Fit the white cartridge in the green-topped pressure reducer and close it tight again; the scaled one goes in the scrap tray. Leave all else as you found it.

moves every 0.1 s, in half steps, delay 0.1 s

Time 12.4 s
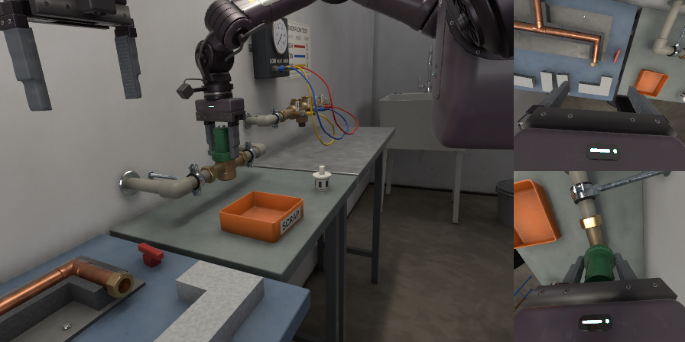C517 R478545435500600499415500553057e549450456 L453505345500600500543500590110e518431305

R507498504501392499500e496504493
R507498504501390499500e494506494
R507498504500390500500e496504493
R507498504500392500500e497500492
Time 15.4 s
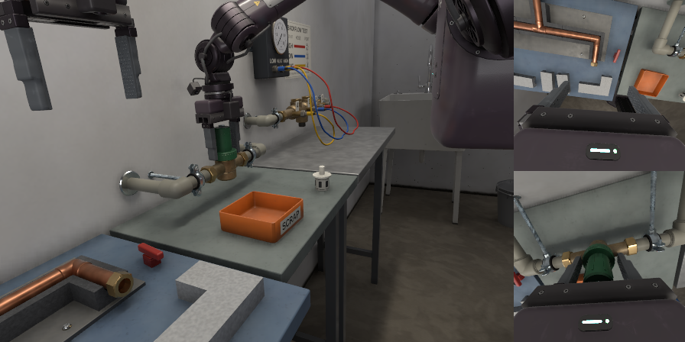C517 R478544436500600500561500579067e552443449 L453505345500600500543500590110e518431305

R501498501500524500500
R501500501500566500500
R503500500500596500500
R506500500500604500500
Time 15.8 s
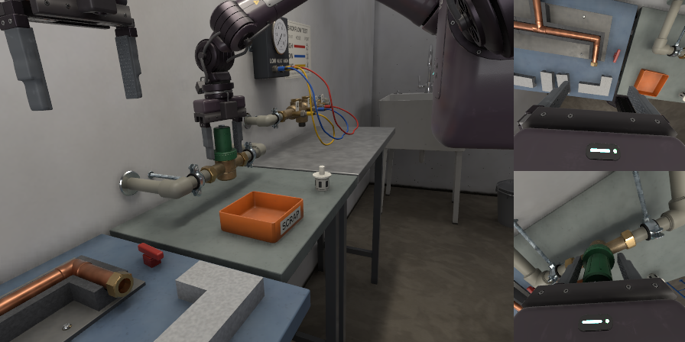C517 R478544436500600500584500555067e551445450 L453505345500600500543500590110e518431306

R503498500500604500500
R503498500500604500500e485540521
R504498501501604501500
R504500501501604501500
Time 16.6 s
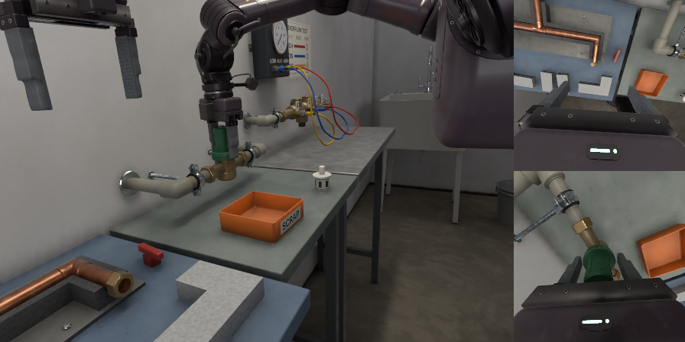C517 R478544436500600500552500415067e548456459 L453505345500600500543500590110e518431305

R503500503500604500500e497504494
R503498500501604501500e497498492
R503498500501604501500e497498492
R503498500500604500500e496506496
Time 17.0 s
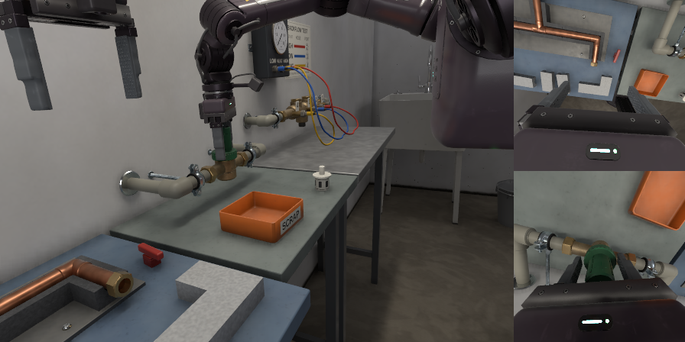C517 R478544436500600500474500403067e548457460 L453505345500600500543500590110e518431305

R504498501500604500500e496508496
R504500501500604500500e497502494
R504500501500604500500e499502496
R503498500500604500500e496504493
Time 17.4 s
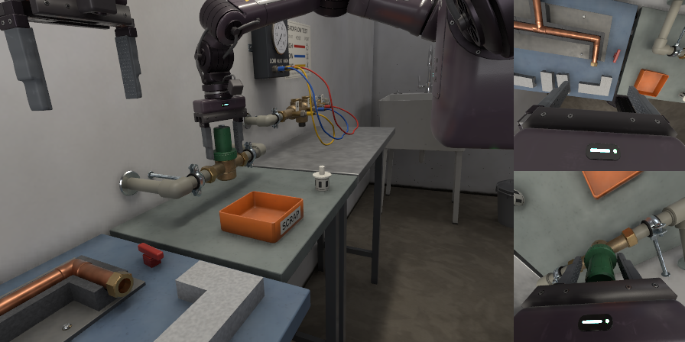C517 R478544436501600500413500451067e548457460 L453505345500600500543500590110e518431305

R503498500500604500500e497504494
R503498500501604501500e496506496
R504500501501606501500e496504496
R504500501500606500500e497502494
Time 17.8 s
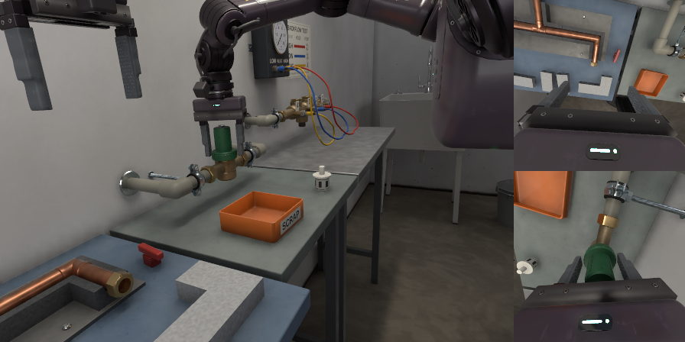C517 R478544436500600500404500529067e548457460 L453505345500600500543500590110e518431305

R504498501500604500500e497504494
R503498500500604500500e497508497
R503498500500604500500e496504493
R504498501500604500500e497500494
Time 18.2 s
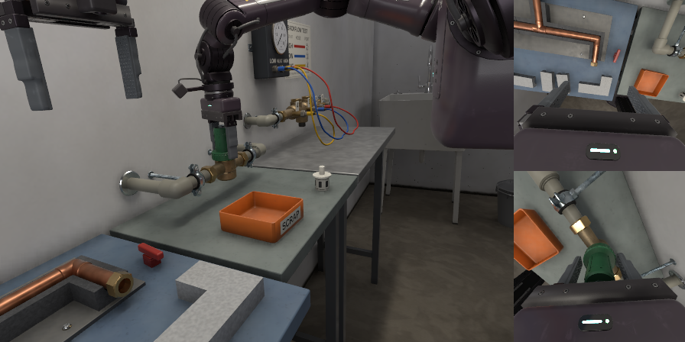C517 R478544436500600500454500589067e548457460 L453505345500600500543500590110e518431306

R504498501500604500500e497506497
R504500501500604500500e496508496
R504500501500604500500
R503498500501604501500e494518503
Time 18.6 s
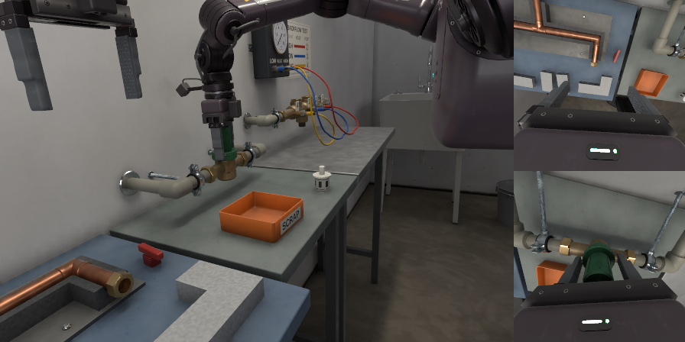C517 R478544436501600500532500595067e548458460 L453505345500600500543500590110e518431305

R501500501501580501500
R503498500499538501500
hold
R504498501500500500500
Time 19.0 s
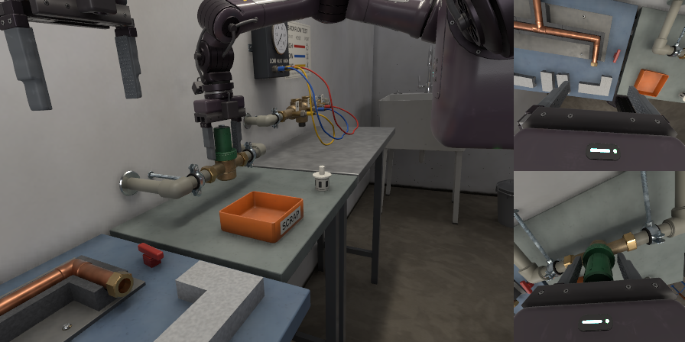C517 R478544436500600500572500570067e547460461 L453505345500600500543500590110e518431305

R504500501500500500476
hold
hold
hold
hold
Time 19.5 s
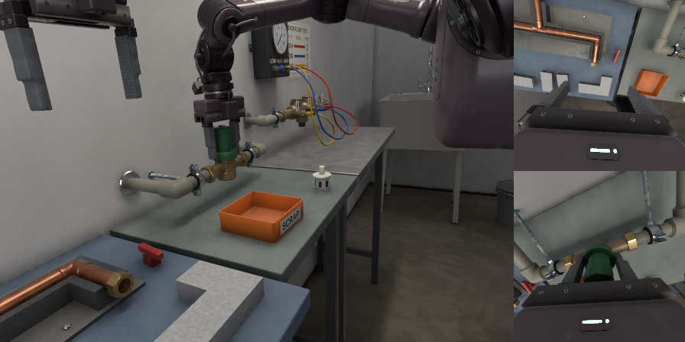C517 R478544435500600499572500570057e547461461 L453505345500600500543500590110e518431305

hold
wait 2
R506498503501454499500
R504498504500410500500
R504498504500396500500e501476479
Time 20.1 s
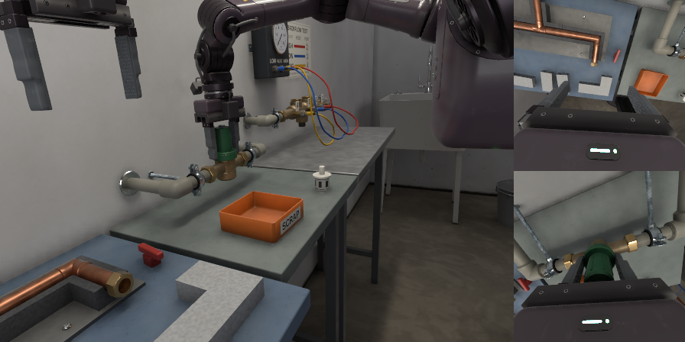C517 R478544435500600499561500579057e547460461 L453505345500600500543500590110e518431305

R504498504500396500500
R504498501500396500500
R504498501500396500500
R504498501500394500500e503474475
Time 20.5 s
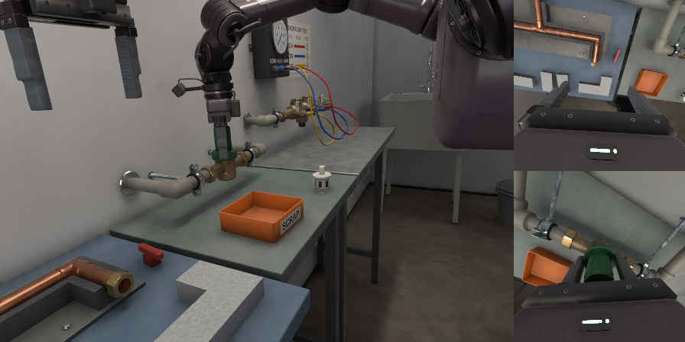C517 R478544436501600499487501599057e548455458 L453505345500600500543500590110e518431306

R504498501500394500500e503480480
R504498501500396500500e499496490
R504498501500396500500
R506498500500396500500e497502494
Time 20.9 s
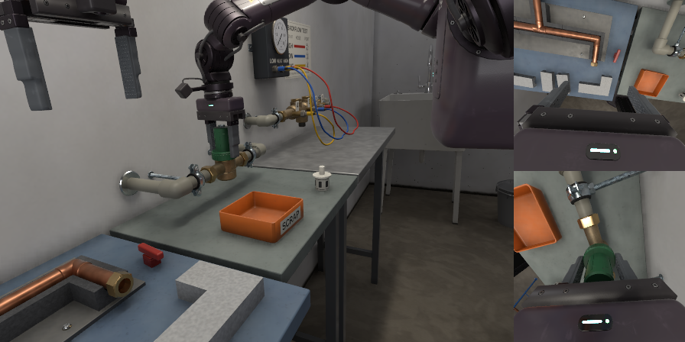C517 R478544436501600500419501559057e549450455 L453505345500600500543500590110e518431306

R506498500500396500500e496510501
R506498500500396500500e496508499
R507498501500396500500
R507498501500396500500e496504496
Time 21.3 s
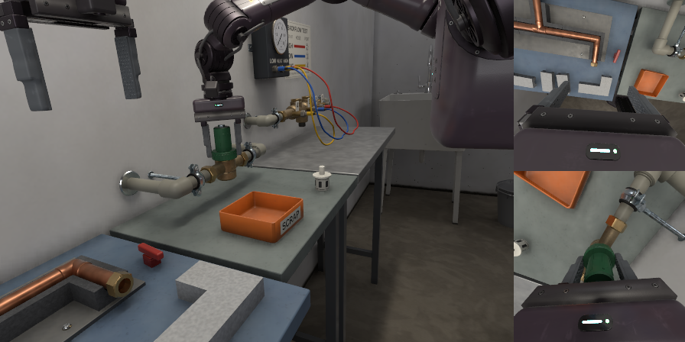C517 R478544436500600500402500483057e549450455 L453505345500600500543500590110e518431305

R507498501500396500500e494508500
R507498501499396499500e496506496
R507498501499396499500e497504494
R507498501499396499500e494508497
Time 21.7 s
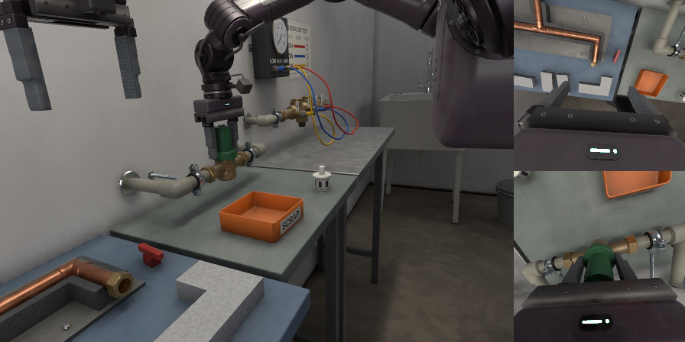C517 R477544436500600500444500417057e550450455 L453505345500600500543500590110e518431305

R507498501499396499500e496506496
R509498503499396499500e496502493
R509498503499396499500e496504496
R509498503499396499500e494508497
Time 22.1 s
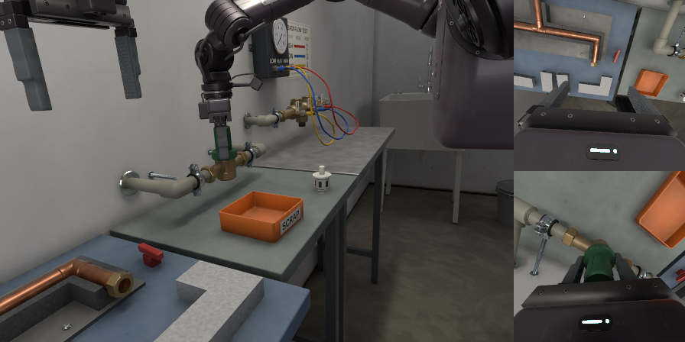C517 R477544435500600500521500402057e550449455 L453505345500600500543500590110e518431305

R509498503501396499500e494508494
R509498503501396499500e494504492
R507498504501396499500e494504492
R507498504501396499500e494504492
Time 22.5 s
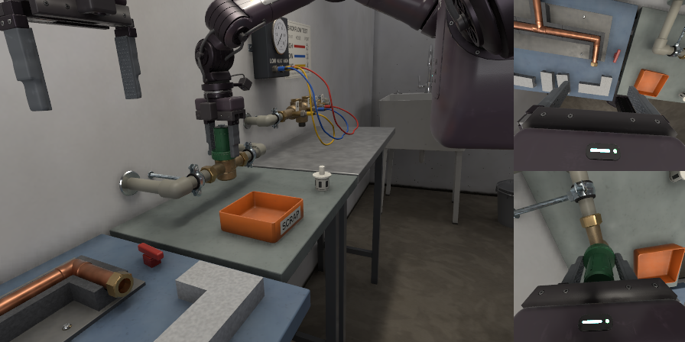C517 R478544435500600500585500447057e550449455 L453505345500600500543500590110e518430305

R507498504501396499500
R507498504501396499500
R507498504501396499500
R506498506501398499500
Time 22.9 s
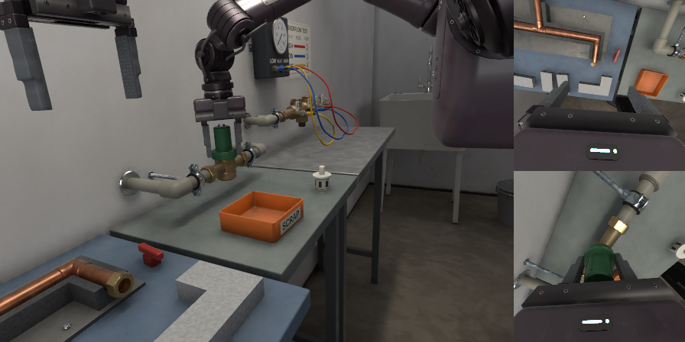C517 R478544435500600499597500525057e551447453 L453505345500600500543500590110e518430305

R506498506501404499510
R506498506501440499500
hold
hold
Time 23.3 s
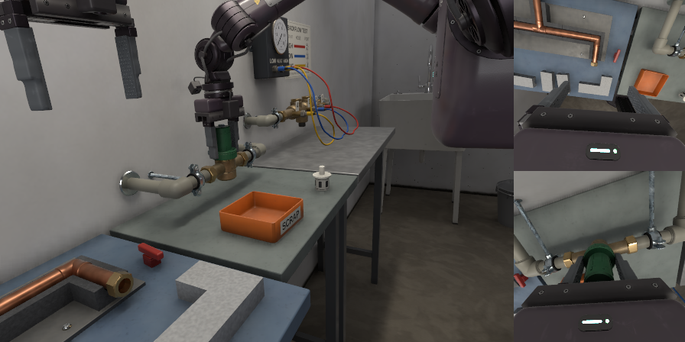C517 R478544435500600499562501579057e552443449 L453505345500600500543500590110e518430305

hold
R503498500
R501498499500500500500
hold
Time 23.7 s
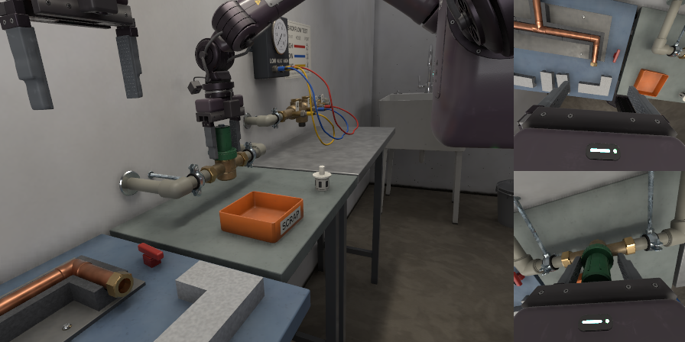C517 R478544436501600500561500579067e552443448 L453505345500600500543500590110e518430306

hold
R504500501
hold
R503498500500508500500
R503498500501544501500
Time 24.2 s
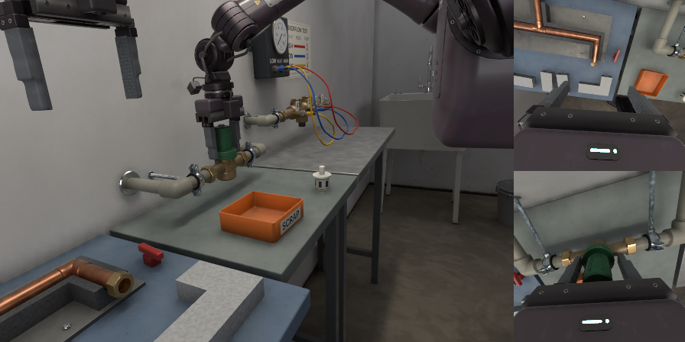C517 R478544436501600500561500579067e552443448 L453505345500600500543500590110e518430305

R503498500501584501500
R503498500499602501500
R504500501499604501500
R503500503500604500500
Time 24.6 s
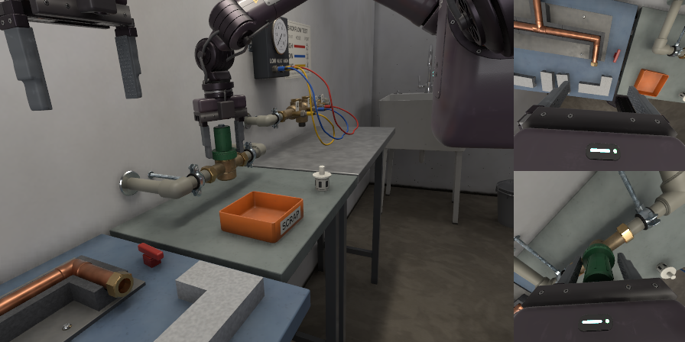C517 R478544435500600500593500537067e551446452 L453505345500600500543500590110e518430305

R503498500500604500500
R503498500500604500500
R503500500500602500500
R503500500500604500500
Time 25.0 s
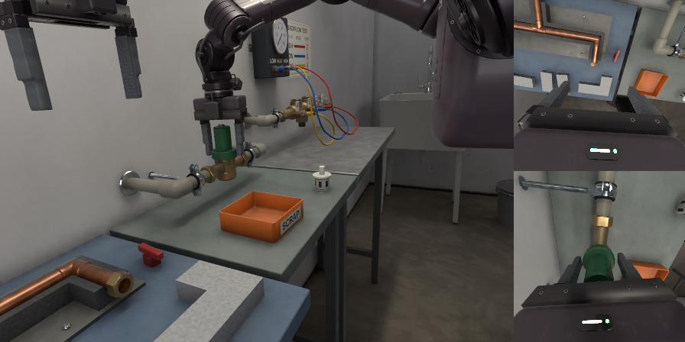C517 R478544436500600500591500458067e549451456 L453505345500600500543500590110e518430305

R503498500500604500500
R503498500500604500500
R504500501500604500500e494512497
R504500501500604500500e496500490
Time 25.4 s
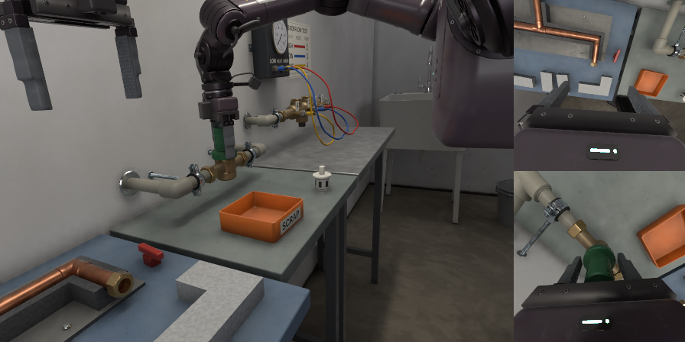C517 R478544436500600499533499406067e548457460 L453505345500600500543500590110e518430305

R504496499501602501500e496502493
R503498500501604501500e494506494
R504500501500604500500e494506494
R504500501500604500500e496502493
